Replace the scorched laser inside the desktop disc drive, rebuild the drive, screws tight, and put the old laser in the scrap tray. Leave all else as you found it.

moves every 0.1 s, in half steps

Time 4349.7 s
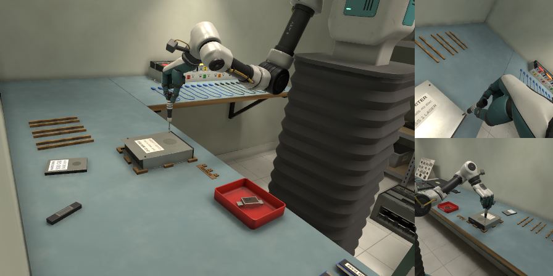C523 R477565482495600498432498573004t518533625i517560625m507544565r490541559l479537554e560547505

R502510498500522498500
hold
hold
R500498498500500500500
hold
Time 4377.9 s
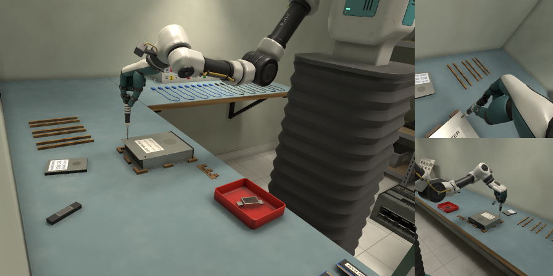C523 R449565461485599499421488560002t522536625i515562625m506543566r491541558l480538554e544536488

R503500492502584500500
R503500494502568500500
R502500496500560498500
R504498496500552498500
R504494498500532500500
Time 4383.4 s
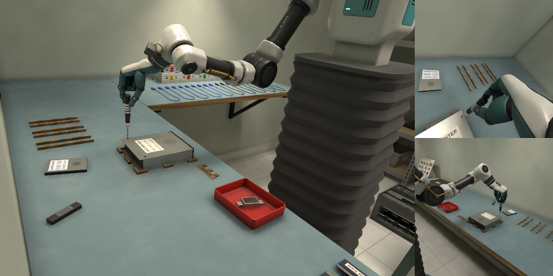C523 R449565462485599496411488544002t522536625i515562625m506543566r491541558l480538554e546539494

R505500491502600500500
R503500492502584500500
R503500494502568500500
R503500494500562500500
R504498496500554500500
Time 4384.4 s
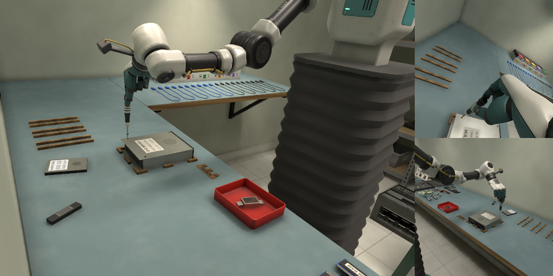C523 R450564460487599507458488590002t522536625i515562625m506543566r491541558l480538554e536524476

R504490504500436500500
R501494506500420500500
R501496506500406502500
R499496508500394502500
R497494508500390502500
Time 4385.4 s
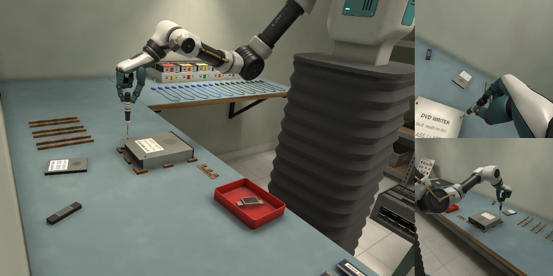C523 R448563462493599487414487451002t522536625i515562625m506543566r491541558l480538554e539537522

R494496499498412498500
R494496499500412498500
R494494499498414498500
R494492497498426498500
R496492496498438500500
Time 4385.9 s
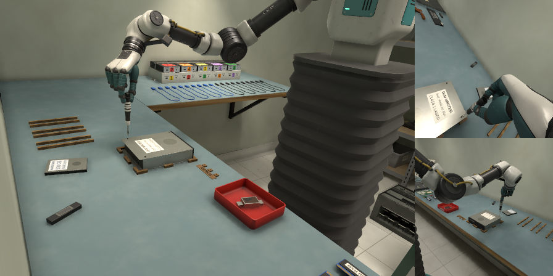C523 R447563462505599486471488405002t522536625i515562625m506543566r491541558l480538554e523524522

R500494496500444500500
R500494496500446500500
R502492496500462500500
hold
hold
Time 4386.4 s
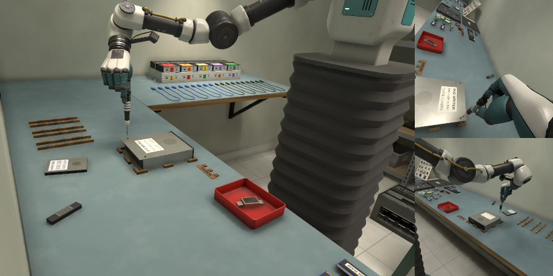C523 R446563461510599488508487401002t522536625i515562625m506543566r491541558l480538554e514512509

hold
hold
R504504500500500500500
R504510500
R504510500
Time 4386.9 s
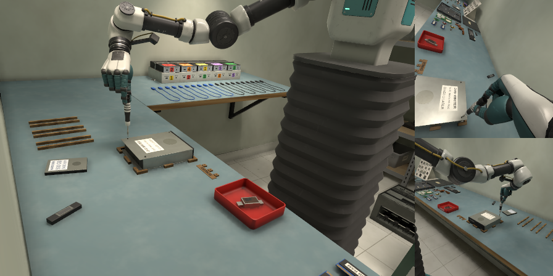C523 R446564462510599488507488401002t522536625i515562625m506543566r491541558l480538554e514512508

R504504500
hold
hold
R506500503500520500500
R506500503500538500500
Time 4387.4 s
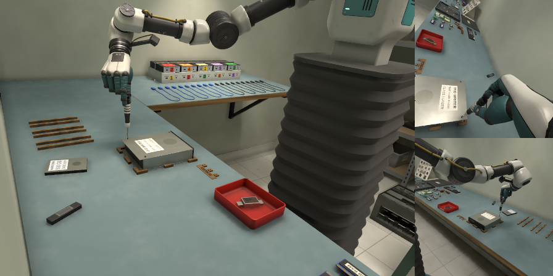C523 R446565462509599488502488401002t522536625i515562625m506543566r491541558l480538554e515514510

R509498505500548500500
R510498503500550500500
R508500503500558500500
R508500501500572500500
R512500501500584500500
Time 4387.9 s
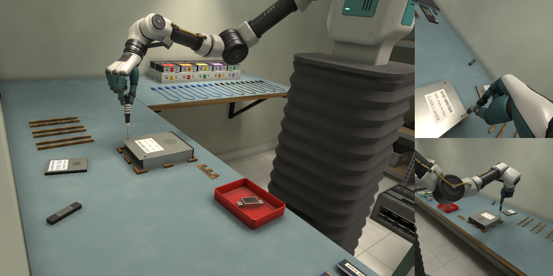C523 R447565463503599485454488412002t522536625i515562625m506543566r491541558l480538554e527528525

R512498497500588502500
R512498497500588502500
R510500497500590502500
R508500497500592500500
R509498495500592500500
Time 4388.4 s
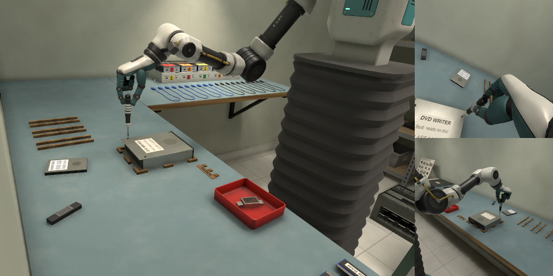C523 R449565463491599487405488472002t522536625i515562625m506543566r491541558l480538554e543540516

R509500493502598500500
R507500493502606500500
R507500491502612500500
R505500491502608500500
R505498491502602500500
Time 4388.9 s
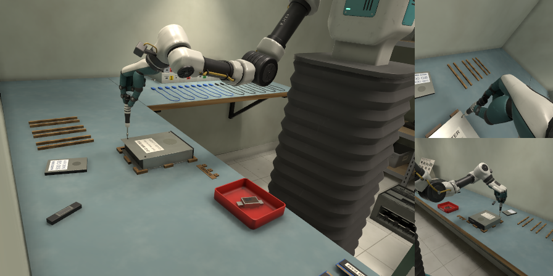C523 R449565461485599499421488560002t522536625i515562625m506543566r491541558l480538554e544536488

R505498493502584500500
R503498494502568500500
R502500496500560500500
R502498496500552500500
R504494498500532500500
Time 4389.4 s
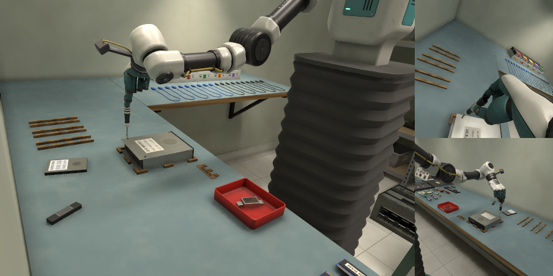C523 R449565460487599509471488595002t522536625i515562625m506543566r491541558l480538554e532518472

R504492500500504500500
R504490502500472500500
R504490504500450500500
R505490507500442500500
R503490506500436500500
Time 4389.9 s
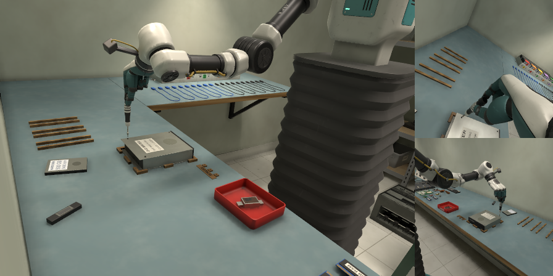C523 R450564461486599505449488585002t522536625i515562625m506543566r491541558l480538554e538527478

R501494506500420502500
R501496508500404502500
R501494508500394500500
R499494508500390500500
R497494506500394502500
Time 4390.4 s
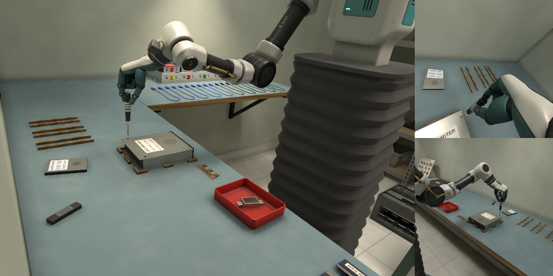C523 R449564462487599493402488517002t522536625i515562625m506543566r491541558l480538554e546541502

R496494504500402502500
R496494502498408500500
R496494500498412500500
R494494499498414500500
R494496499500412498500
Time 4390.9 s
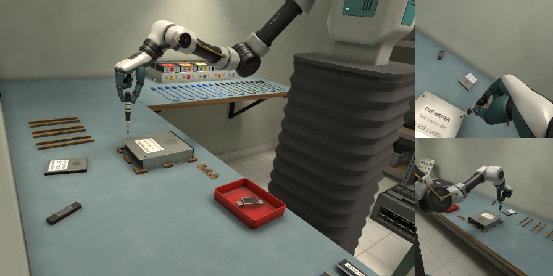C523 R448563463495599486422488438002t522536625i515562625m506543566r491541558l480538554e536535525

R494496499500412498500
R494494497498414498500
R494492497498426498500
R496492496498436500500
R498494496498444500500
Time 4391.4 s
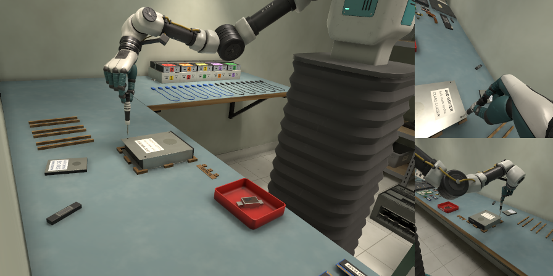C523 R446563462506599487481488403002t522536625i515562625m506543566r491541558l480538554e521521519

R500494498500448500500
R504492498500464500500
R504494498500484500500
hold
hold
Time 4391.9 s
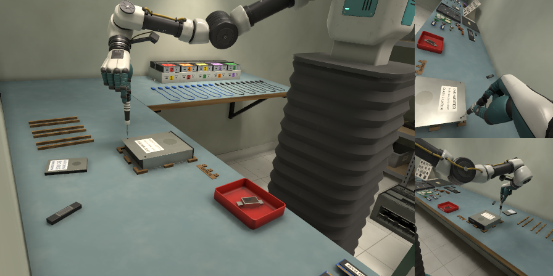C523 R446563461510599488507487401002t522536625i515562625m506543566r491541558l480538554e514512509

R506502503
R506508501
R504510498
R504504498
R504498500
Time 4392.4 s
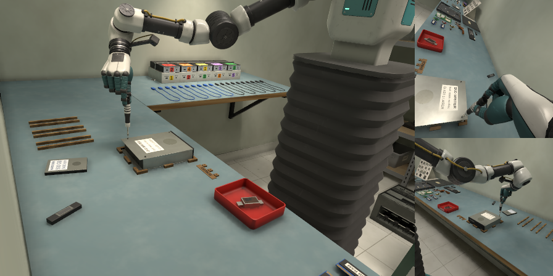C523 R446565461510599488507488401002t522536625i515562625m506543566r491541558l480538554e514512508

hold
hold
R504498500
R504498500500502500500
R504498500500520500500
R506498503500538500500
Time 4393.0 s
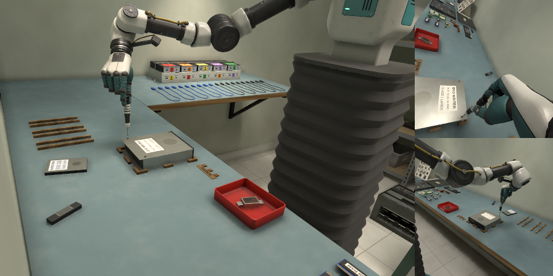C523 R446565462509599488497488401002t522536625i515562625m506543566r491541558l480538554e515515511

R509500505500548500500
R510500503500550502500
R508500503500560500500
R510500501500574500500
R510500499500584500500
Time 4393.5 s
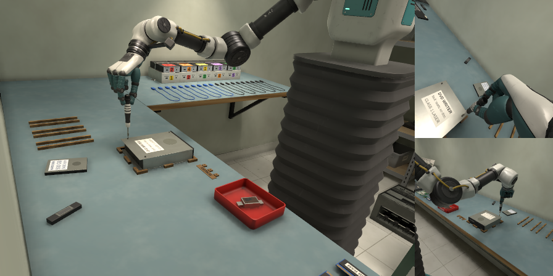C523 R447565463501599485445488417002t522536625i515562625m506543566r491541558l480538554e528528526

R512500497500588502500
R510500497500588502500
R510500497500590500500
R509500495500592500500
R509500495500594500500
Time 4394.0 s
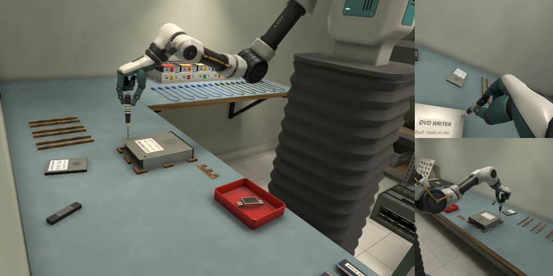C523 R449565463490599488402488482002t522536625i515562625m506543566r491541558l480538554e543540516

R509500493502600500500
R507500491502606500500
R507500489502610500500
R505500489502608500500
R503500490502598500500
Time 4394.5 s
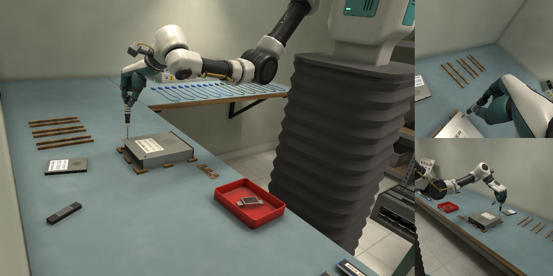C523 R450565461485599501428488568002t522536625i515562625m506543566r491541558l480538554e544536488

R503498492502582500500
R502500496502568500500
R503500494500562500500
R504498496500550498500
R504492498500528498500
